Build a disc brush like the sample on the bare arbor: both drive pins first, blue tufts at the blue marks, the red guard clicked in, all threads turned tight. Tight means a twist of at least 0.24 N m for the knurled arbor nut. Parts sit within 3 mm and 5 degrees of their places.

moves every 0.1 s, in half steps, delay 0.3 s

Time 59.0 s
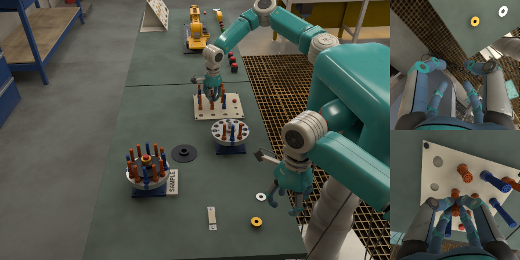C538 R516702569499600499546501589009t500489623i512500624m500512624r489500624e573618604 L554657382500600500480500598045t500529623i529500623m500471623r471500623e607620337

R533452423500486500500t500514491r524500483e492476488
R537464415500486498500
R537470413500486498500t500513492r522500485
R537470413500486500500
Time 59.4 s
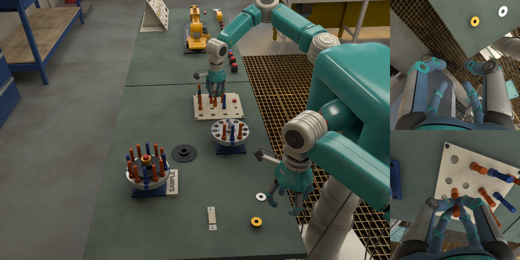C538 R521691558499600499540501591006t500491621i510500623m500511623r491500623e573613603 L554657382500600500480500598045t500529623i529500623m500471623r471500623e607620337

R539470411500486500500
R539470411500486500500
R537472411498486500500e462482455
R537472411498486500500
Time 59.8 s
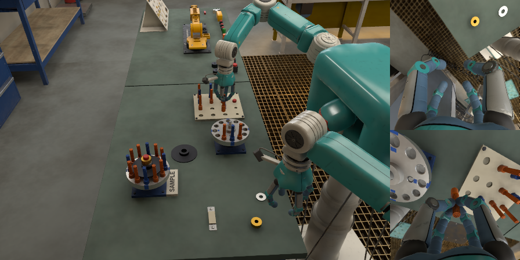C538 R529685538499600500530500595006t500491621i510500623m500511623r491500623e567611597 L554657382500600500480500598045t500529623i529500623m500471623r471500623e607620337

R539472411500486500500
R539476411500486500500
R537490415500486500500
R535510423500488500500
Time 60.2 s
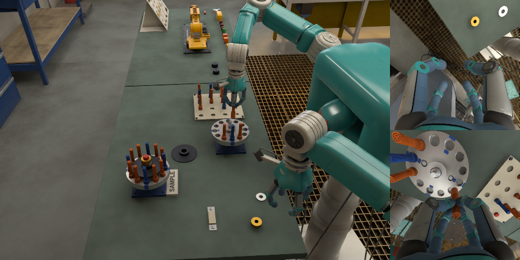C538 R538679519499600500520501598006t500491621i510500623m500511623r491500623e559607586 L554657382500600500480500598045t500529623i529500623m500471623r471500623e607620337

R524526449498492500500e472506451
R511532478498496500500
R504520494
Ri476501483m501477484r522501485
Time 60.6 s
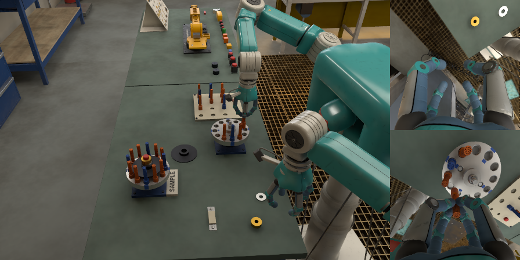C538 R544680504499600500511500599006t500491621i510500623m500511623r491500623e551607575 L554657382500600500480500598045t500529623i529500623m500471623r471500623e607620337

hold
hold
hold
R502502500506500500500
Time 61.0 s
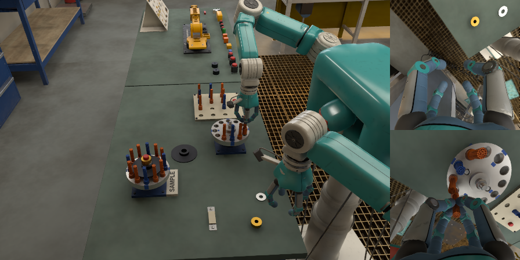C538 R545684502499600499510501599006t500491621i510500623m500511623r491500623e549608572 L554657382500600500480500598045t500529623i529500623m500471623r471500623e607620337

R502506498510500502500
R502506496508500502500
R502506500
R502508502
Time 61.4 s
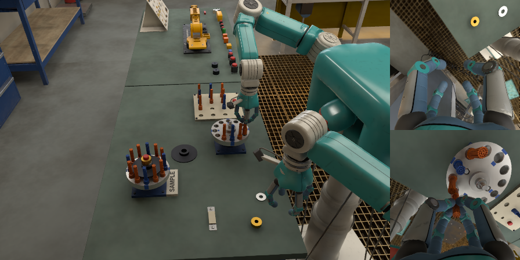C538 R545685502499600502510498599006t500491621i510500623m500511623r491500623e549608571 L554657382500600500480500598045t500529623i529500623m500471623r471500623e607620337

R502508500t500509495i481501489m501482489r517501490
R502506500t500503499i493500497m500493497r506500497
R500506500t500499500i501500500m500501500r499500500
Rt500498500i502500500m500502500r498500500
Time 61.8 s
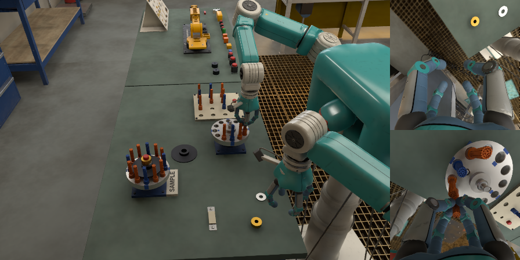C538 R545687502498600504511496599006t500491621i510500623m500511623r491500623e548609568 L554657382500600500480500598045t500529623i529500623m500471623r471500623e607620337

Rt500497499i503500499m500503499r497500499
R502498500
hold
Rt500499500i502500500m500501500r497500500
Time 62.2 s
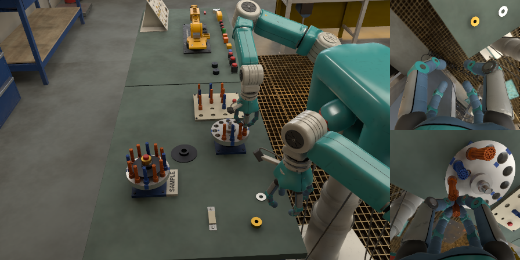C538 R545688502499600504511496599010t500489622i513500623m500513623r489500623e547610568 L554657382500600500480500598045t500529623i529500623m500471623r471500623e607620337

Rt500498502m500501501r497500501
R502486500m500501501
R502464502t500498501
R498438506
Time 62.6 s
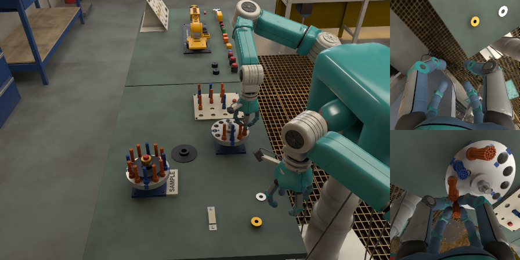C538 R545689502499600504511496599015t500487622i515500623m500515622r486500623e547610568 L554657382500600500480500598045t500529623i529500623m500471623r471500623e607620337

R493416514500502500500
R481426535500504500500t500498500i502500500m500502500r498500500
R462464565498506500500
R449500584498510500500e537508567
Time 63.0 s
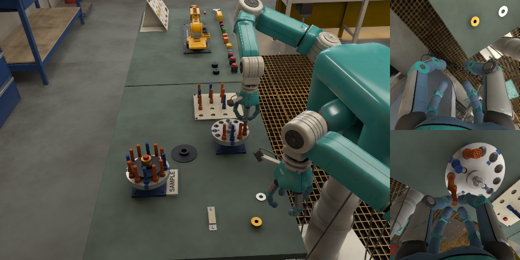C538 R544676503498600504511496599017t500485623i515500623m500515623r485500623e551604571 L554657382500600500480500598045t500529623i529500623m500471623r471500623e607620337

R445520590498510500500e536514561
R447528586498510500500
R447530586500510500500
R447530588500510500500
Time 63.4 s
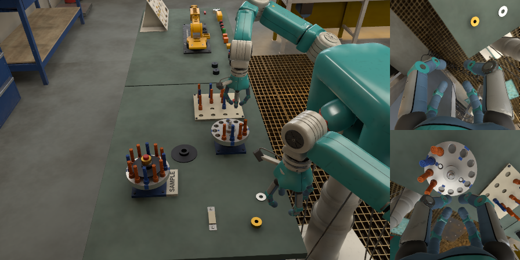C538 R533674520499600503517498598021t500483623i517500623m500517623r483500623e559605585 L554657382500600500480500598045t500529623i529500623m500471623r471500623e607620337

R447530588498510500500
R447530588498510502500
R449530586498510502500
R449530586498510500500
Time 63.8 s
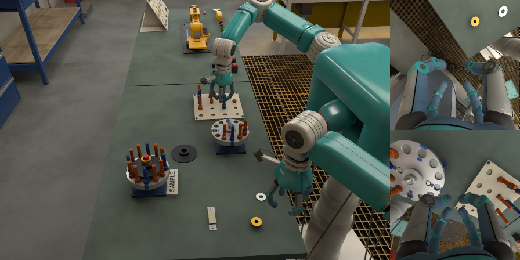C538 R521682539500600501525499597021t500483623i517500623m500517623r483500623e564610594 L554657382500600500480500598045t500529623i529500623m500471623r471500623e607620337

R447530586498510500500e502514506
R451536580500508500500
R457548570500508502500
R470556549500506502500
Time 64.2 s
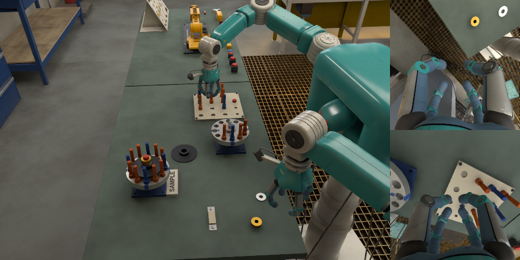C538 R509689558500600500532501595021t500483623i517500623m500517623r483500623e567614598 L554657382500600500480500598045t500529623i529500623m500471623r471500623e607620337

R487552522
R500536504500500500500
hold
R502500500
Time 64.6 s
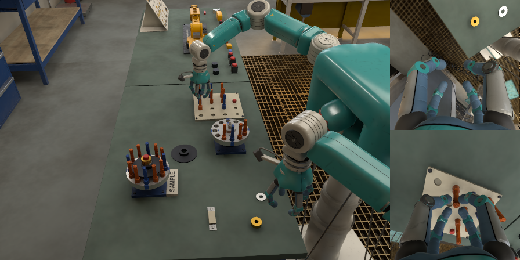C538 R502701569499600499536501593021t500483623i517500623m500517623r483500623e564620597 L554657382500600500480500598045t500529623i529500623m500471623r471500623e607620337

hold
hold
R502500500t500505500i496500500m500495500r505500500
hold
R502500500t500505500i496500500m500495500r505500500
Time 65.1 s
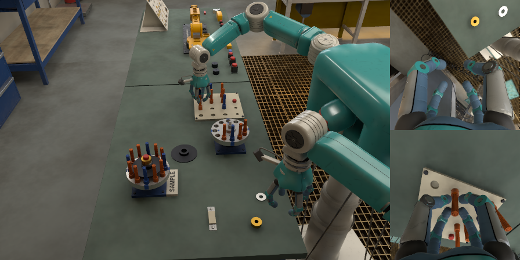C538 R502703569499600499536501593021t500483623i517500623m500517623r483500623e564621597 L554657382500600500480500598045t500529623i529500623m500471623r471500623e607620337

Rt500505500i496500500m500494500r506500500
Rt500505500i496500500m500495500r506500500
R502494500t500502500i496500500m500498500r506500500
R502476498t500499499m500500499r501500499
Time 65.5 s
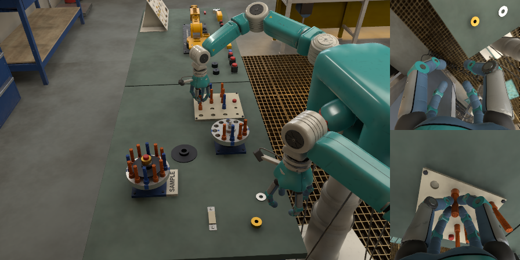C538 R502703569499600499536501593010t500489623i513500623m500512624r488500624e563621597 L554657382500600500480500598045t500529623i529500623m500471623r471500623e607620337

R502458490t500507496i491500495m500488494r511500494
R512448460500496502500t500514492i483500489m500479487r520500487
R519446429500492500500t500516491i480500487m500477486r522500485
R521454413500490500500t500512493i484500490m500482489r518500488
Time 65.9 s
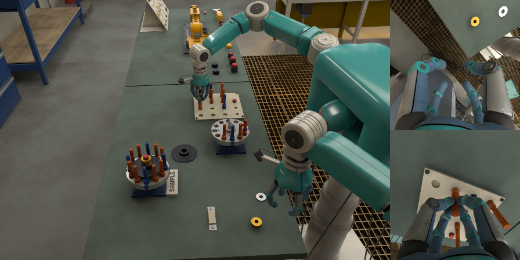C538 R502699568499600499536501593008t500489623i511500623m500511624r490500624e564620597 L554657382500600500480500598045t500529623i529500623m500471623r471500623e607620337

R524466405500488500500i485500491r518500489e479480473
R526472401500488500500e473480465
R526472401500488500500
R526472401500488498500
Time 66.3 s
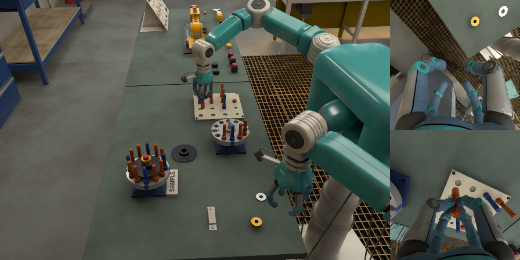C538 R507690550499600499529501596006t500491623i510500622m500510623r491500623e562615594 L554657382500600500480500598045t500529623i529500623m500471623r471500623e607620337

R524472401498490498500
R524474401498490500500
R526474401500488500500
R526480401500488500500e468484435
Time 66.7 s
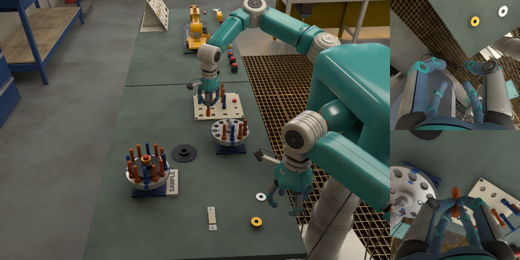C538 R512684528500600499520501598006t500491623i510500622m500510623r491500623e555612584 L554657382500600500480500598045t500529623i529500623m500471623r471500623e607620337

R524490407500490500500
R519508433500492500500
R511522462
R505516486498498500500
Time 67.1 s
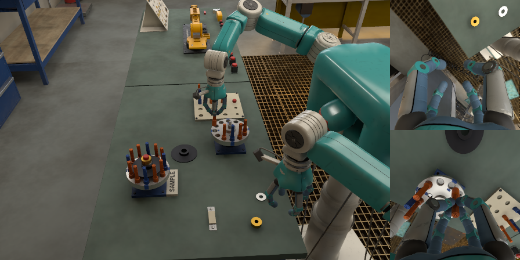C538 R517681506500600500512500599006t500491623i510500622m500510623r491500623e548610570 L554657382500600500480500598045t500529623i529500623m500471623r471500623e607620337

hold
hold
hold
hold
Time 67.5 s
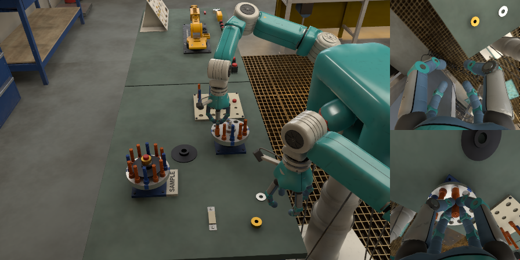C538 R519684501500600499510501600006t500491623i510500622m500510623r491500623e546612566 L554657382500600500480500598045t500529623i529500623m500471623r471500623e607620337

hold
R502500500502500498500
R502504498504500496500
R502506498504500494500
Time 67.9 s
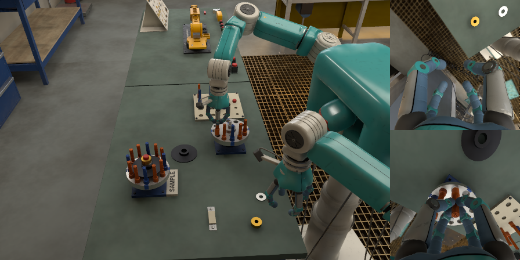C538 R519684501500600499510501600006t500491623i510500622m500510623r491500623e546612566 L554657382500600500480500598045t500529623i529500623m500471623r471500623e607620337

R502508500
R500508500
R500506500
R502506500t500506497i492500495m500491495r509500495
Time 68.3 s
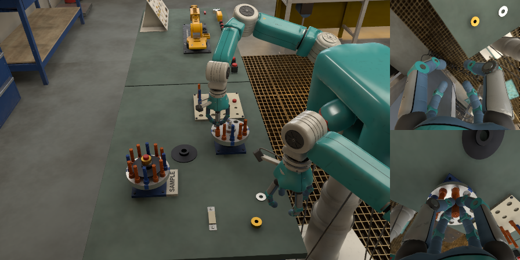C538 R519686501503600501510498600006t500491623i510500622m500510623r491500623e545613565 L554657382500600500480500598045t500529623i529500623m500471623r471500623e607620337

R502508500t500499500i499500500m500499500r501500500
R502506500t500498500i501500500m500501500r499500500
Rt500497500i502500500m500503500r498500500
Rt500497499i503500499m500504499r497500499
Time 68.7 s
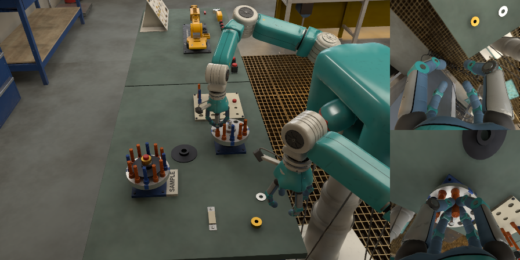C538 R519688501503600501510498600007t500490623i511500623m500511624r490500624e545614564 L554657382500600500480500598045t500529623i529500623m500471623r471500623e607620337

Rt500497500i504500500r497500500
Ri503500500m500503500r496500500
Ri501500500
Rt500499500
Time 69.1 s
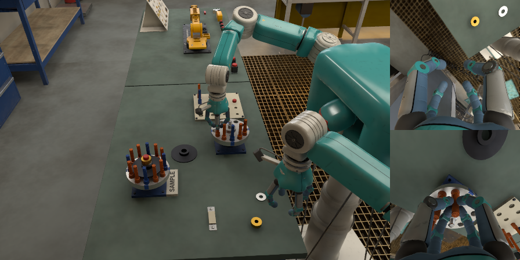C538 R519689501503600501510498600014t500486623i514500622m500514623r487500623e545614564 L554657382500600500480500598045t500529623i529500623m500471623r471500623e607620337

R502486502
R502468502t500499500i500500501
R502444504
R504420508500498500500
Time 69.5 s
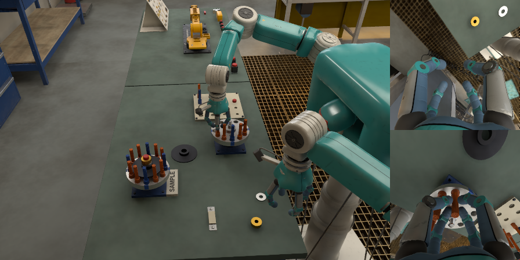C538 R519688501503600501510498600017t500485623i515500623m500516623r485500624e545614564 L554657382500600500480500598045t500529623i529500623m500471623r471500623e607620337

R507426530500492500500t500498500i502500500m500501500r498500499
R512458564498486502500
R517492587498480500500m500501500
R519514593498478500500r499500500e541506576
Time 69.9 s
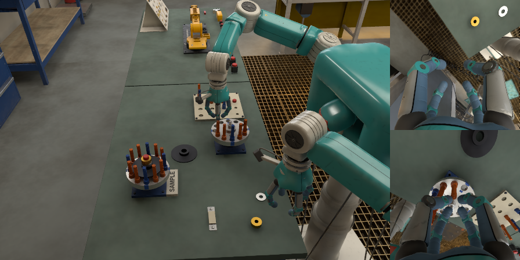C538 R519675502503600501508499600018t500484623i516500624m500516623r484500624e547609566 L554657382500600500480500598045t500529623i529500623m500471623r471500623e607620337

R517528593500478500500e545508574
R517532593500478502500e547512568
R517532593498478502500
R519530593498478500500
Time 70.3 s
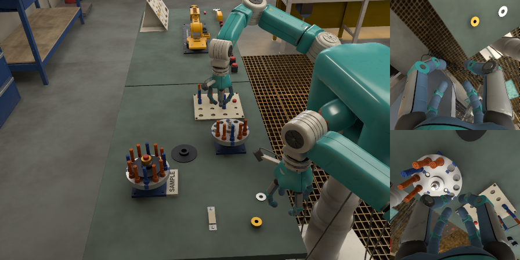C538 R522675521502600500493500600021t500483623i517500623m500517623r483500623e555608581 L554657382500600500480500598045t500529623i529500623m500471623r471500623e607620337

R519530593500478500500
R517530593500478500500
R517532593500478502500
R517532593500480502500
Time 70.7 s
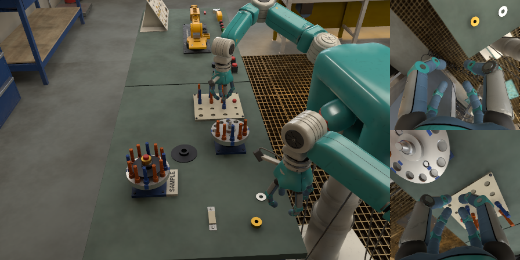C538 R526684544501600500474501597021t500483623i517500623m500517623r483500623e570612599 L554657382500600500480500598045t500529623i529500623m500471623r471500623e607620337

R515540583500482500500
R513552569500484500500
R508556546500488502500
R505550520
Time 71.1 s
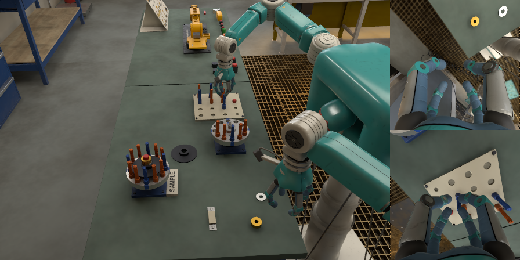C538 R528690562500600499461501592021t500483623i517500623m500517623r483500623e579613607 L554657382500600500480500598045t500529623i529500623m500471623r471500623e607620337

R502532504
R500512498500500500500
hold
hold
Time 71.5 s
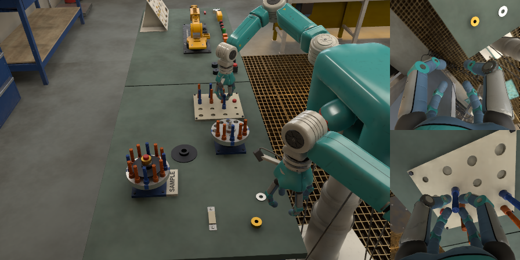C538 R530703570500600499455501589021t500483623i517500623m500517623r483500623e583617609 L554657382500600500480500598045t500529623i529500623m500471623r471500623e607620337

hold
R500498500t500505500i495500500m500495500r504500500
R500500502
Rt500505500i494500500m500494500r504500500
Rt500505500i494500499m500494499r505500500
Rt500505500i494500499m500494499
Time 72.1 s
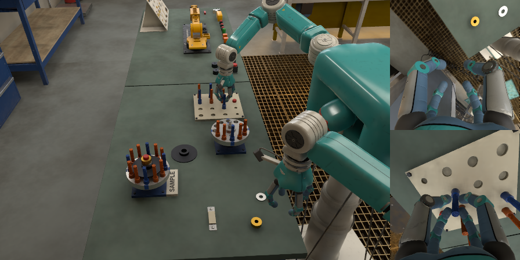C538 R530703570500600499455501589019t500484623i517500623m500516623r483500623e582617609 L554657382500600500480500598045t500529623i529500623m500471623r471500623e607620337

R502494498t500499500i494500500m500499500r505500500
R502480498t500502499i498500499m500498499r501500499
R502462492t500508496i489500494m500488494r510500495
R509450468t500515492i481500487m500480487r518500488e502480496
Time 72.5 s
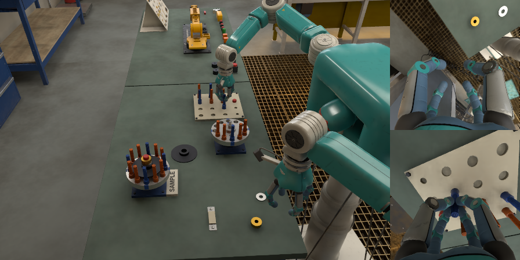C538 R530703570500600499455501589009t500489624i511500624m500511624r488500623e582617609 L554657382500600500480500598045t500529623i529500623m500471623r471500623e607620337

R518446443t500517489i476500483m500475482r524500484
R521452423
R523464413t500511494i484500490m500483490r516500491
R525470409t500511494
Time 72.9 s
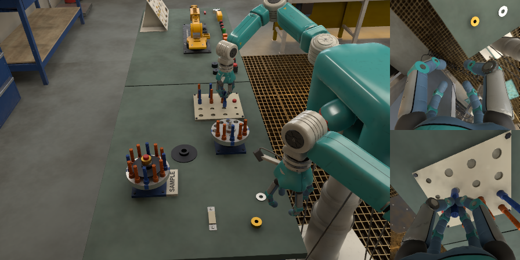C538 R530697567500600499455501589006t500490623i509500623m500510623r489500623e583614609 L554657382500600500480500598045t500529623i529500623m500471623r471500623e607620337

R527474409
R525474411
R525472411500498500500e448486454
R525472409e446482448
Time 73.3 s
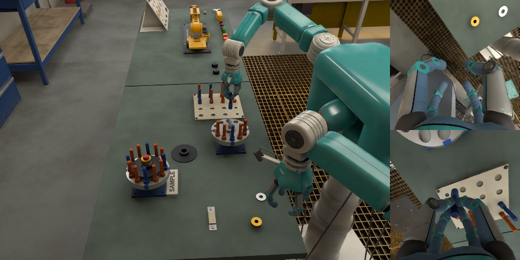C538 R536688546500600499455501589006t500490623i509500623m500510623r490500623e574612603 L554657382500600500480500598045t500529623i529500623m500471623r471500623e607620337

R525474409e444486440
R527482411e444490434
R525492417
R516508441
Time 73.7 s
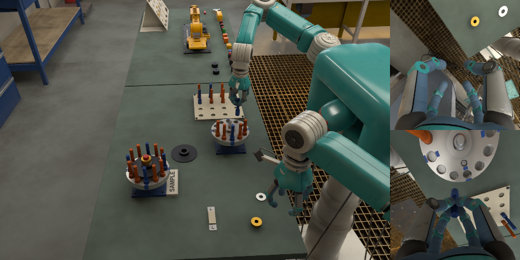C538 R542682526500600500454500589006t500490623i509500623m500510623r490500623e562609591 L554657382500600500480500598045t500529623i529500623m500471623r471500623e607620337

R509520468
R506516490
R502504498
R502498500
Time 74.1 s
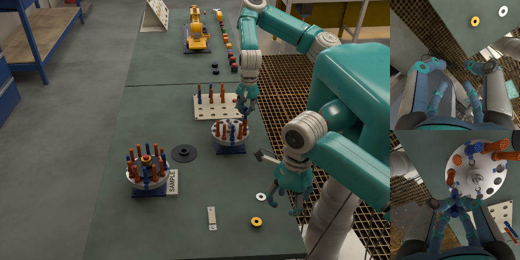C538 R546682511500600500454500589006t500490623i509500623m500510623r490500623e554609581 L554657382500600500480500598045t500529623i529500623m500471623r471500623e607620337

hold
hold
hold
R500500500
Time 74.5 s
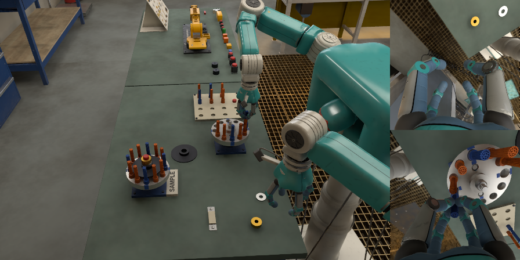C538 R547684510500600500454500589006t500490623i509500623m500510623r490500623e553610580 L554657382500600500480500598045t500529623i529500623m500471623r471500623e607620337

R500504500498500498500
R500508500
R500508500
R502506500
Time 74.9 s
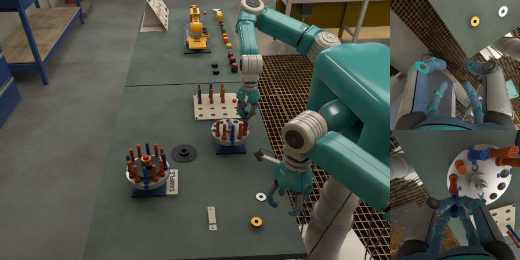C538 R546685510500600499454501589006t500490623i509500623m500510623r490500623e553610580 L554657382500600500480500598045t500529623i529500623m500471623r471500623e607620337

R502506500
R502506500t500506497i492500496m500491496r508500496
R500506500t500501500i499500500m500499500r501500500
R502506500t500498500i501500500m500501500r499500500
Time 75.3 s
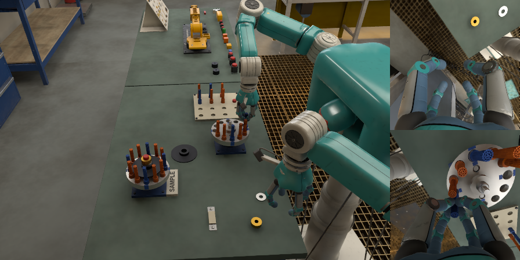C538 R546687510501600499454502589006t500490623i509500623m500510623r490500623e552612580 L554657382500600500480500598045t500529623i529500623m500471623r471500623e607620337

R502502500t500497500i502500500m500502500r497500500
Rt500496499i503500499m500503499r496500499
Ri503500499m500503499
Rt500498500i504500500m500503500r498500500
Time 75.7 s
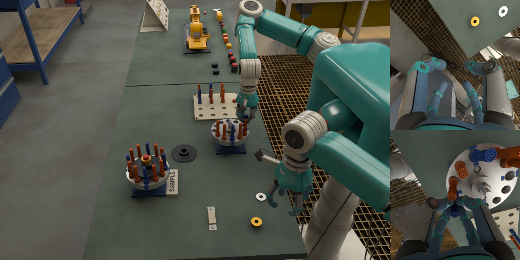C538 R546689510501600499454502589009t500488623i511500624m500511624r488500623e552613579 L554657382500600500480500598045t500529623i529500623m500471623r471500623e607620337

hold
R502486500
R502468500m500501500
R500444504
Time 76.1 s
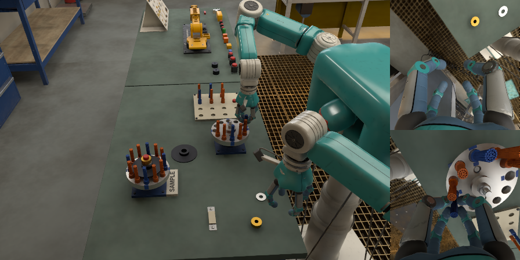C538 R546689510501600499454502589016t500485623i515500623m500515623r485500623e552613579 L554657382500600500480500598045t500529623i529500623m500471623r471500623e607620337

R496420510e524460513
R485424527500498500500t500498500i502500500m500502500r498500500e533464527
R466454557500494500500e540486546
R453486578500492500500
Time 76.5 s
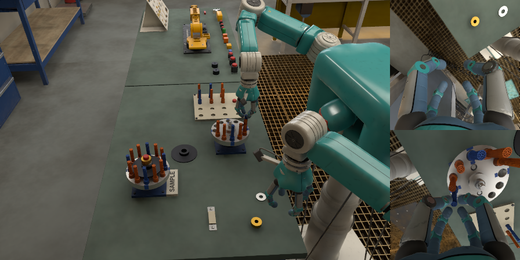C538 R546680510501600499454502589017t500485623i515500623m500515623r485500623e553610581 L554657382500600500480500598045t500529623i529500623m500471623r471500623e607620337

R451512584500492500500
R451524584500494500500
R451526584502494500500
R451526584502492502500
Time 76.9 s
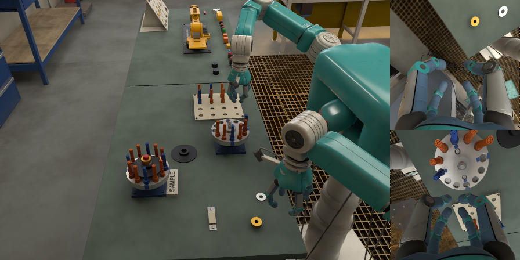C538 R536673526501600498449502586021t500483623i517500623m500517623r483500623e564607593 L554657382500600500480500598045t500529623i529500623m500471623r471500623e607620337

R451528582500492502500
R451528582500492500500
R451526582500492500500e512510512
R451526584500494502500e508508508
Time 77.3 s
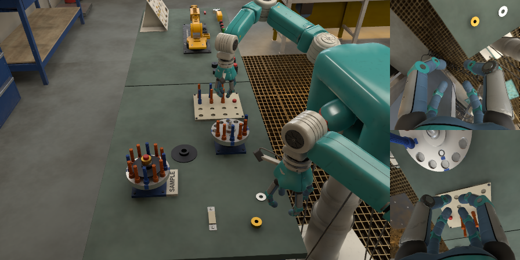C538 R526679542500600498445502584021t500483623i517500623m500517623r483500623e569611599 L554657382500600500480500598045t500529623i529500623m500471623r471500623e607620337

R451526584502494502500
R451526582502492502500
R451528582500492502500
R455536574500492500500
